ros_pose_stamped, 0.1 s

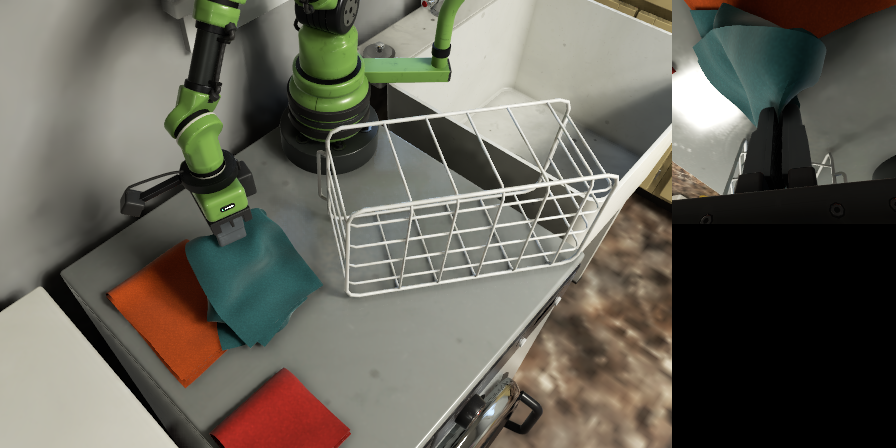R 306 -138 128, 8 8 -99, -88 -47 -11, 4. Camera 787 1 752, -62 1 -79, 2 100 0
pose: {position: {x: 0.3063, y: -0.1380, z: 0.1279}, orientation: {x: -0.856, y: 0.513, z: -0.012, w: 0.056}}
gripper: {position: 0.0037}

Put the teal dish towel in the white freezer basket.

pose: {position: {x: 0.2706, y: -0.1576, z: 0.0949}, orientation: {x: -0.856, y: 0.515, z: 0.015, w: 0.050}}
gripper: {position: 0.0000}
